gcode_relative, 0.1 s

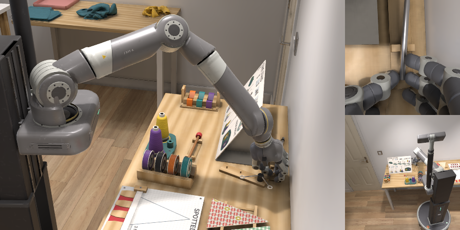R 783 123 33, 35 25 -90, 92 -28 28, 8, tips 0 -17 176, 30 11 178, 0 14 178, -30 11 178. Base. Camera 416 -1146 1010, 0 86 -51, 100 1 1

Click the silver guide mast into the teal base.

G91 G1 X-0.1 Y-0.5 Z-0.5 A0.0 B0.0 C0.0 S3.3
